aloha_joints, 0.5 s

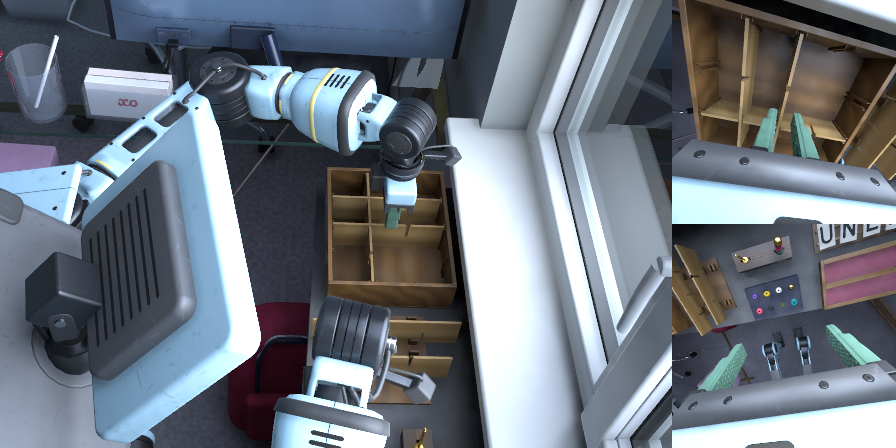R joints 149 17 -70 87 109 -115 78, 495 -63 259, 0 0 -100, 0 -100 0, 110. L joints 143 54 -94 81 97 -98 27, 601 394 95, 0 -1 -100, 1 -100 1, 21. Torso joints 195. Base. Camera 422 -515 1228, 6 61 -79, 100 -1 7
[2.494, 0.949, -1.642, 1.412, 1.692, -1.708, 0.474, 0.19, 2.600, 0.303, -1.226, 1.526, 1.905, -2.010, 1.355, 1.00, 0.195, 0.000, 0.000, 0.000]

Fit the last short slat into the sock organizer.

[2.522, 0.824, -1.639, 1.505, 1.745, -1.705, 0.695, 0.19, 2.602, 0.303, -1.225, 1.525, 1.906, -2.012, 1.355, 1.00, 0.194, 0.000, 0.000, 0.000]
